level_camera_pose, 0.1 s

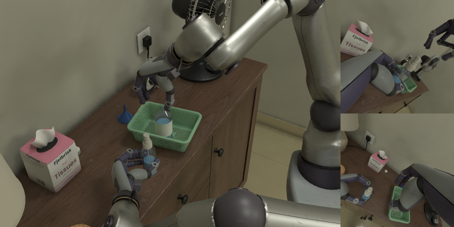R -50 641 832, 0 100 1, -85 0 53, 53, tips 17 17 137, 26 86 138, 6 86 138, -11 31 88. L -73 784 772, 62 20 76, 77 5 -64, 31, tips 17 -26 137, 24 -73 138, 6 -74 138, -14 -73 134. Camera 933, -1 63 77, 100 2 0
R488660458500600501415500553053t500500500i500500500m500500500r500500500 L482696443562520576577505436031t500500500i500500500m500500500r500500500

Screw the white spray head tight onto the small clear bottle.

R491659466500600500405500532053i499500500m500499500 L482696443562520576577505436016t502469490i498519494m500511496r500504499
